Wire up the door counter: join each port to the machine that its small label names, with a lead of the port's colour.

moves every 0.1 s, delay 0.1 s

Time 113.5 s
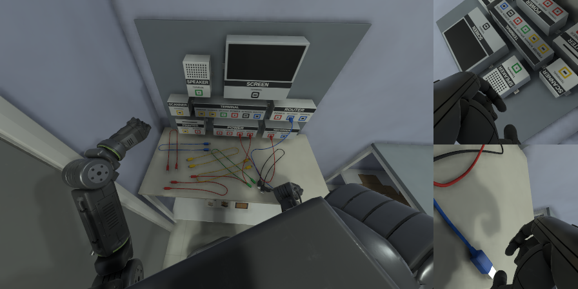C552 R590678308526594478563500577013t514521590i515557592m505537562r492534555l482533550e569620225 L433585335458517589409500458010t514477590i514444591m506464562r492467555l482467550e440626235 E478552

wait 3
R501499500
R502499501
hold
hold
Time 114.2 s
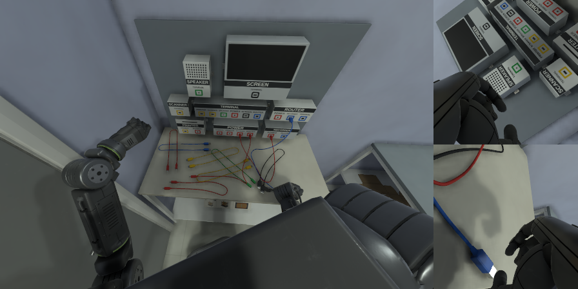C552 R590678308526594478563500577013t514521590i515557592m505537562r492534555l482533550e569620225 L433585335458517589409500458010t514477590i514444591m506464562r492467555l482467550e440626235 E478552

R500500499
hold
hold
R496505501
R492512503501501499500
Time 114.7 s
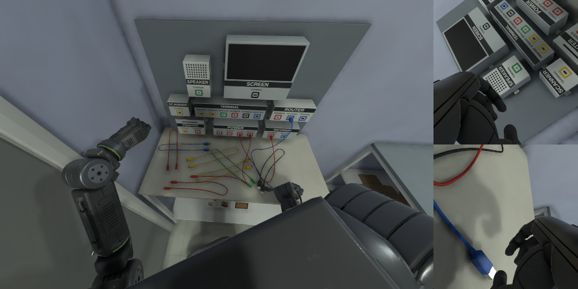C552 R590678308526594478563500577013t514521590i515557592m505537562r492534555l482533550e569620226 L433585335458517589409500458010t514477590i514444591m506464562r492467555l482467550e440626235 E478552

R491517504e494505509
R494516503e500503508
R497514501500500500500e507500507
R499511500e509499506
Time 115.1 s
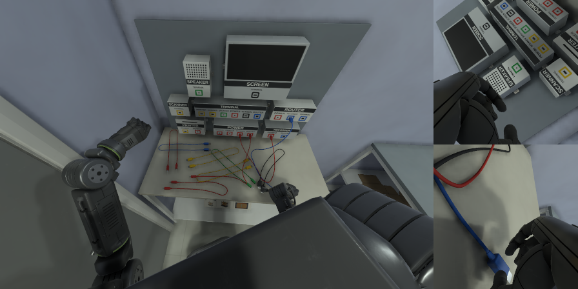C552 R588684310527594478564499577013t514521590i515557592m505537562r492534555l482533550e568621228 L433585335458517589409500458010t514477590i514444591m506464562r492467555l482467550e440626235 E478552

R500508499e507499504
hold
hold
hold
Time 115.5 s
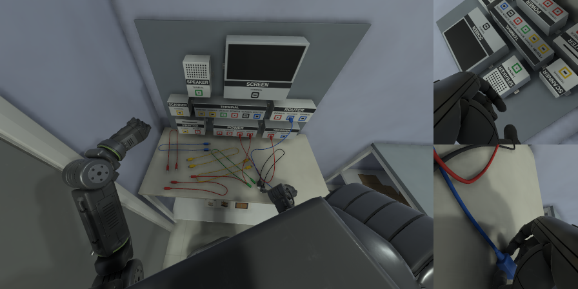C552 R588687310527594478564499577013t514521590i515557591m505537562r492534555l482533550e570621230 L433585335458517589409500458010t514477590i514444591m506464562r492467555l482467550e440626235 E478552

hold
Ri499501500
R499500498
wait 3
Rt500504500i500496500
Rt501505500i501495500
hold
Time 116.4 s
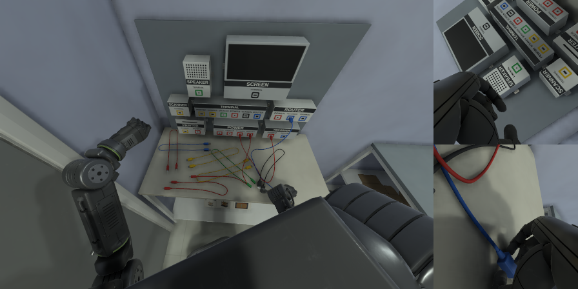C552 R588687310527594478564499577012t514522590i514557591m505537562r492534555l482533550e570621229 L433585335458517589409500458010t514477590i514444591m506464562r492467555l482467550e440626235 E478552

Rt500502500i500495500
Rt500501500i500495500
Rt500501500
Rt500504498i501495498l500500499
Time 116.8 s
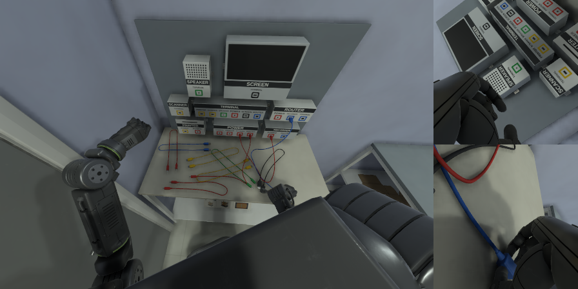C552 R588687310527594478564499577005t515526590i515552591m505537562r492534555l482533550e570621229 L433585335458517589409500458010t514477590i514444591m506464562r492467555l482467550e440626235 E478552

Rt502515492i503486491m500500498r500500498l500500498
Rt503522486i505480485m500500497l501500498
Rt502518489i504483488r500500497l501500498
Rt502515492i503485491m500500497l501501498
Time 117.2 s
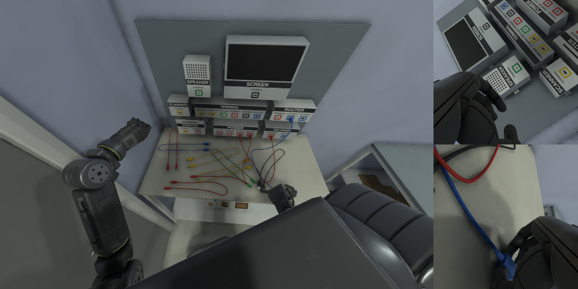C552 R588687310527594478564499577004t515527590i515551591m506537560r492534554l482533549e570621229 L433585335458517589409500458010t514477590i514444591m506464562r492467555l482467550e440626235 E478552

Rt501512494i503487494r500500498
Rm500500497r500500498l500500498
Rr500500498l500500498
Rt501514492i503486491m500500497r500500498
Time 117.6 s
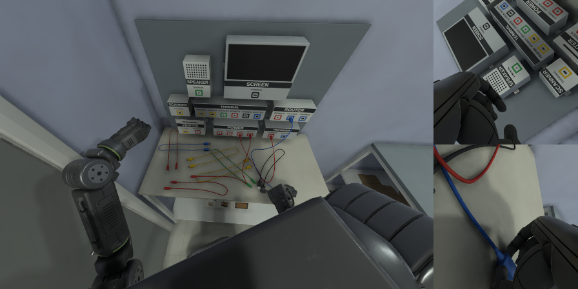C552 R588687310527594478564499577004t515527590i515550592m506537557r492534551l483533546e570621229 L433585335458517589409500458010t514477590i514444591m506464562r492467555l482467550e440626235 E478552

Rt502517490i504483489r500500498l500500498
R500497499m500500498r500501498
R500486500500498500500t501515491i503484490m500501498l500501498
R501475501500493500500t500511495i502489494m500500498r500501498e516492493
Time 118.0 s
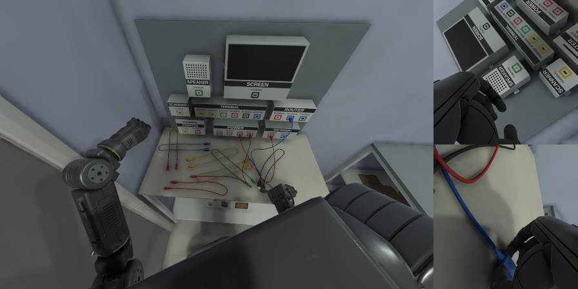C552 R588687310527594478564499577004t515527590i515550592m506537554r492534549l482533544e570621229 L433585335458517589409500458010t514477590i514444591m506464562r492467555l482467550e440626235 E478552

R502472504500484500500t499505497i501493496m500500498r500501498e532484492
R503477506500476500500t500504498i501494497m500501499l500501499e541479492
R503483508500471500500r499501499e544476495
R504487510500469500500t500506498r499501500
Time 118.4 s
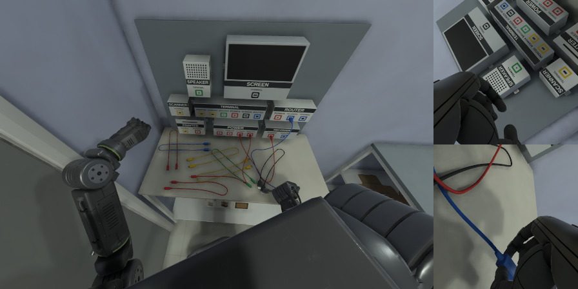C552 R588678311530594483551499586004t515527590i515550592m506538552r492535547l482535543e579617227 L433585335458517589409500458010t514477590i514444591m506464562r492467555l482467550e440626235 E478552

R505491513500468500500t500507497i501493496
R506495516500468500500t500508497i501492496r500501500
R507498518500469501500t501508497
R508499518500469501500m500499501
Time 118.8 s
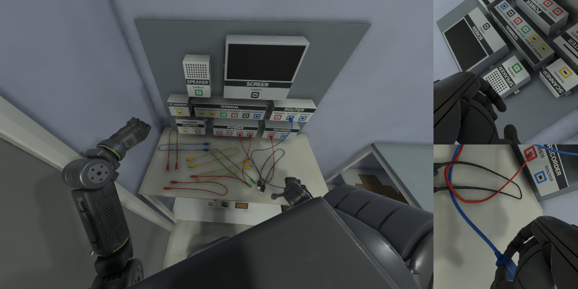C552 R590675316535594495515500599005t515527590i515550592m506538552r491536547l482535542e593608228 L433585335458517589409500458010t514477590i514444591m506464562r492467555l482467550e440626235 E478552

R508499518500469501500
R507499518500469500500
R507501517500469500500
R506502514500472500500
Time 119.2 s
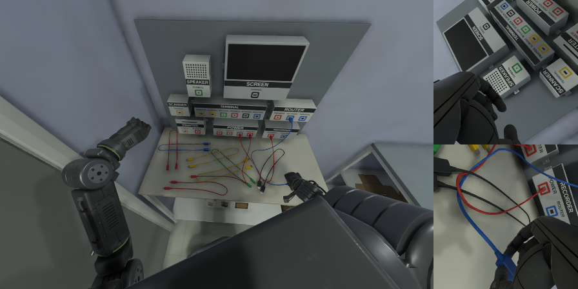C552 R592675323534594508477500597004t515527590i515550592m506538553r491536547l482535542e608597237 L433585335458517589409500458010t514477590i514444591m506464562r492467555l482467550e440626235 E478552

R504501508500481500500
hold
Rt500505498i501494497
R499499498t500503499i501496498r500500501l500500501
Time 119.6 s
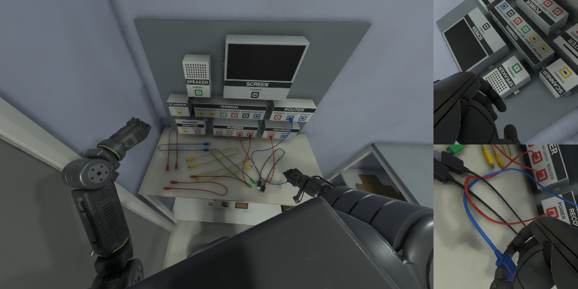C552 R594676327531594516453500588004t515527590i515550592m506537553r491536547l482535542e615588246 L433585335458517589409500458010t514477590i514444591m506464562r492467555l482467550e440626235 E478552

Rm500500502l500499502
Rr500499502
Rm500500502r500499502l501499502
Re504493508
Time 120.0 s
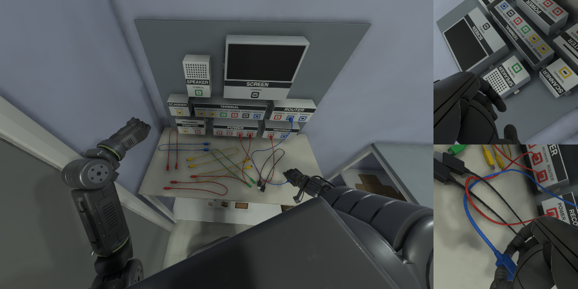C552 R594676328531594516453500588004t515527591i515550592m506537554r492536548l481534544e615588246 L433585335458517589409500458010t514477590i514444591m506464562r492467555l482467550e440626235 E478552

R499499499e509485517
Re512479525
Re512476530
Rm500500501e510476533
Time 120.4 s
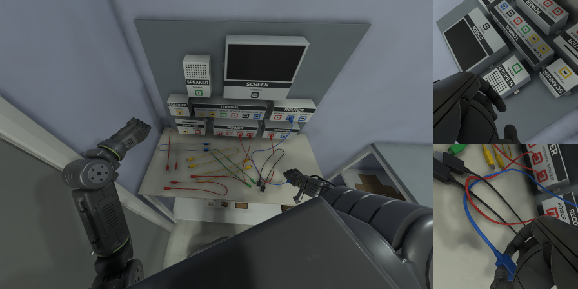C552 R594676328531594516453500588005t515526591i515550592m506537555r492535549l482534545e617584251 L433585335458517589409500458010t514477590i514444591m506464562r492467555l482467550e440626235 E478552

Re508475535
Rt500505498i501495497e505476538
R499499499t500504499i501495498m500500499e502477540
Rt500505498r500500499l500500499e499478541
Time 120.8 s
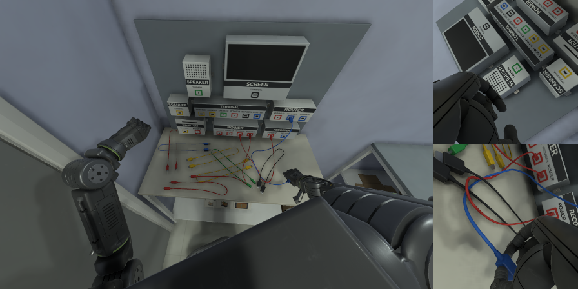C552 R594676327531594516453500588004t515527591i515550592m506537556r492535549l482534545e620576262 L433585335458517589409500458010t514477590i514444591m506464562r492467555l482467550e440626235 E478552

Ri501494497l500501499e497480539
Rt501506498m500500498r500501498e495483535
Rt501507497i501493496l500501499e495486528
Re495490521
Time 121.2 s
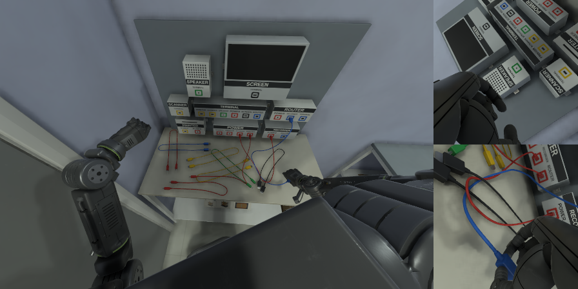C552 R594676327531594516453500588004t515527591i515550592m506537555r492535548l482535544e619569276 L433585335458517589409500458010t514477590i514444591m506464562r492467555l482467550e440626235 E478552

Rl500500499e496492516
Rt500504498i501495497
Rt500503499i501496498m500500501e497496510
Rr500499501l501500501
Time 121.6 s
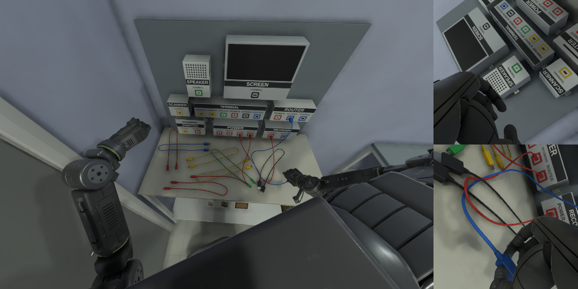C552 R594676328531594517453500588004t515526591i515550592m506537553r492536548l482535543e618566282 L433585335458517589409500458010t514477590i514444591m506464562r492467555l482467550e440626234 E478552

Rm500500502r500499502l501499502
hold
hold
R500505501500489501500
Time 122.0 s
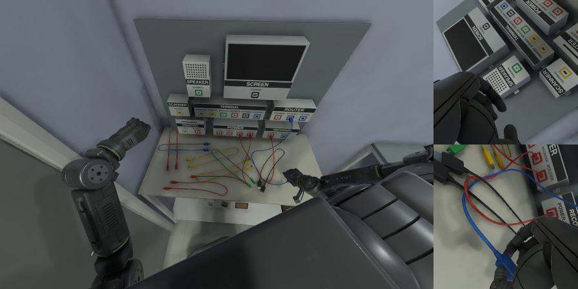C552 R594676327531594516453500588005t515526591i516550592m506537555r492535549l482534545e617566284 L433585335458517589409500458010t514477590i514444591m506464562r492467555l482467550e440626234 E478552

R501510504500478501500
R502515506500471501500
R503517505500470500500t500504498e496514501
R503516503500474500500t500505498i500495498
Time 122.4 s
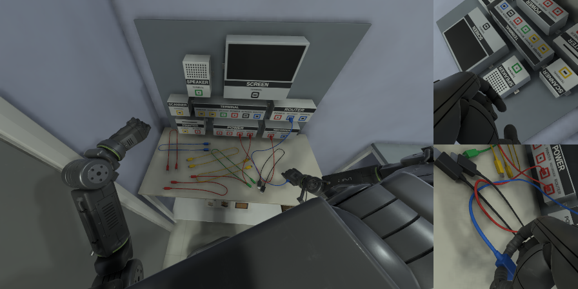C552 R594679329526594522436499577005t515526591i516550592m506537555r492535549l482534545e617568283 L433585335458517589409500458010t514477590i514444591m506464562r492467555l482467550e440626235 E478552

R502514502500479499500t500506498i500494497m500500499r500501499l500501499
R501513500500487499500m500500498r500501498
R499512499502494498500t500504499i501496498
R498508498507498496500t500503499m499500500r499500500
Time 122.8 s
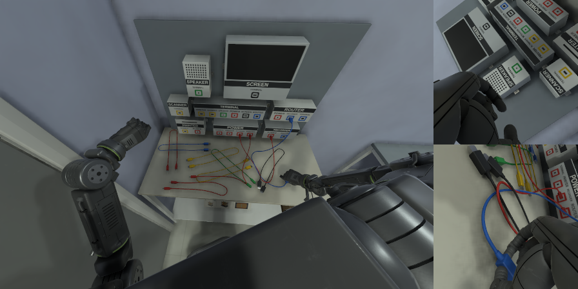C552 R595685331520594528418500557004t515526591i515550592m506537554r492536549l482535544e615573284 L433585335458517589409500458010t514477590i514444591m506464562r492467555l482467550e440626234 E478552

R498504498513500492500m500500502r500499501l500500501
R498500498519500487500l500499501
R499500498523500484500t500504499
R500500498523500484500t501505498i501495498
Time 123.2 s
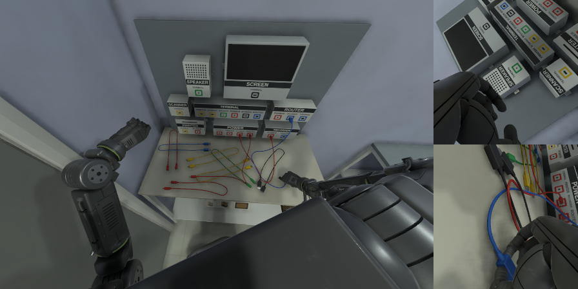C552 R594687331526588540417499556005t515526590i515550592m505537555r492535549l482535544e615577282 L433585335458517589409500458010t514477590i514444591m506464562r492467555l482467550e440626234 E478552

R500501498520501486500t501506498m500500499r500501499l500501499
R500501498514501490500i501494497m500500498
Rt501507498i501493497r500501498
Rm500500498l500500499
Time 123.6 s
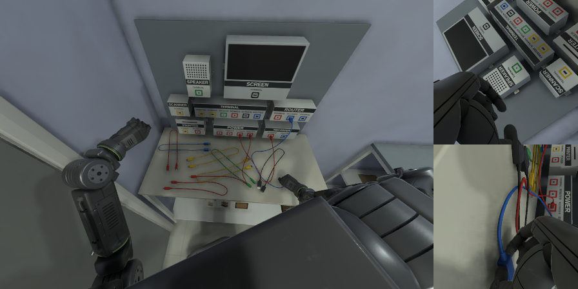C552 R595686332539570559417499556005t515526590i516550592m506538555r492536548l482535544e614583279 L433585335458517589409500458010t514477590i514444591m506464562r492467555l482467550e440626235 E478552

hold
hold
R501486499
R501470499
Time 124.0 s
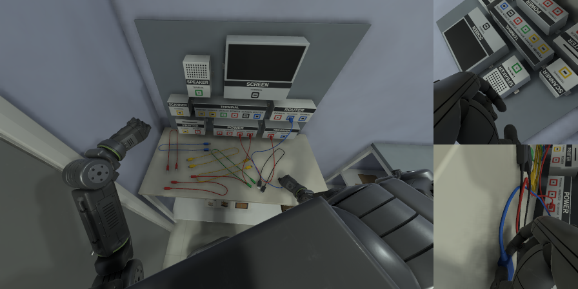C552 R595686332541568561417500556004t515526590i516550592m506538553r492536547l481535543e614584279 L433585335458517589409500458010t514477590i514444591m506464562r492467555l482467550e440626235 E478552

R501452499t501506498
R499444499t501507497i501493496
R499447499
R499456499
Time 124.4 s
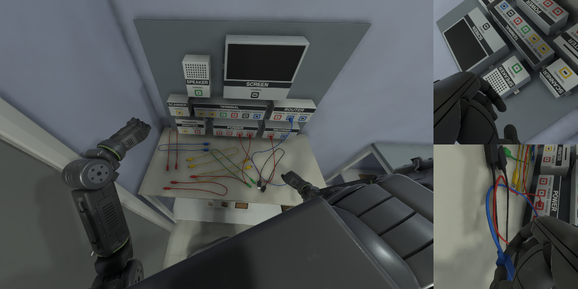C552 R595673331541568560417500556004t515526591i515550592m506537553r492536547l481535543e617570281 L433585335458517589409500458010t514477590i514444591m506464562r492467555l482467550e440626234 E478552

R499473499
hold
R500496499
hold
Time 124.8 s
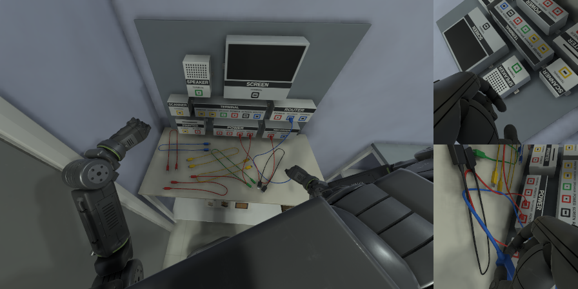C552 R595662331541568561417500556004t516526591i515550592m506537553r492536547l481535543e618559284 L433585335458517589409500458010t514477590i514444591m506464562r492467555l482467550e440626234 E478552

hold
hold
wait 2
R496487508
R492473518
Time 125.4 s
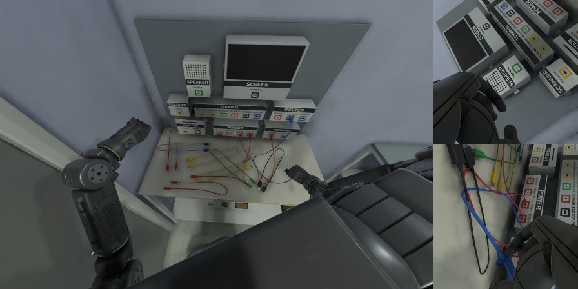C552 R595661331541568561417500556004t516526591i515550592m506537553r492536547l481535543e618559284 L433585335458517589409500458010t514477590i514444591m506464562r492467555l482467550e440626234 E478552

R488459528
R485452534t500505498i501495497
R484448536t499503499i500496498m500500501r500500501
R484447537i501496498m500500502l501500501
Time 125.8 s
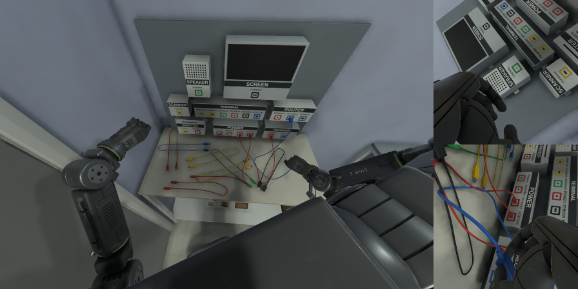C552 R592650340541568560417500556004t516526591i515550592m506537553r492536547l481535543e617549286 L433585335458517589409500458010t514477590i514444591m506464562r492467555l482467550e440626234 E478552

R484447537t500504498i501495498
R484447537t500506498
R484447537i501494497m500500499
R485449535t501507497i501493496r500500499l500500499
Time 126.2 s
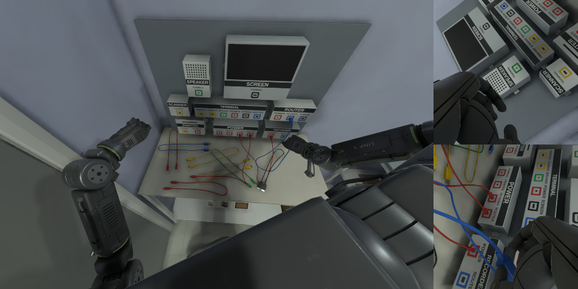C552 R586632353541568560417500556005t515526591i515550592m506537555r492536548l482535544e615536287 L433585335458517589409500458010t514477590i514444591m506464562r492467555l482467550e440626234 E478552

R487456530
R489465523m500500499
R493479513
R497489505
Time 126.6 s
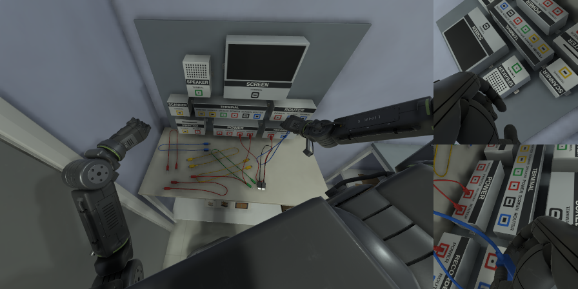C552 R582616365541569560417500556004t515526591i515550592m506537553r492536547l482535543e612527288 L433585335458517589409500458010t514477590i514444591m506464562r492467555l482467550e440626234 E478552

hold
R500499499
hold
hold
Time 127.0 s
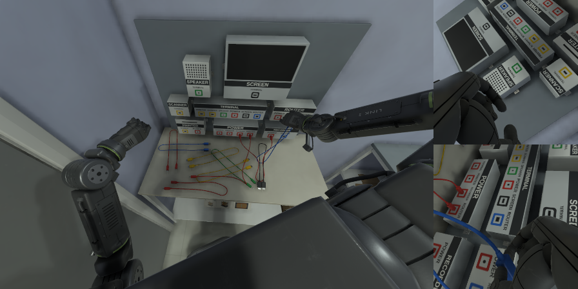C552 R581614367541568561417500556004t515526591i515550592m506537553r492536547l482535543e611526288 L433585335458517589409500458010t514477590i514444591m506464562r492467555l482467550e440626234 E478552

R499502498e499502502 L499503499e500503501
R499507498e499507501 L499507498e500508501
R500513498e499513501 L499514498e500515501
R500519499e500520500 L499520498e500521501
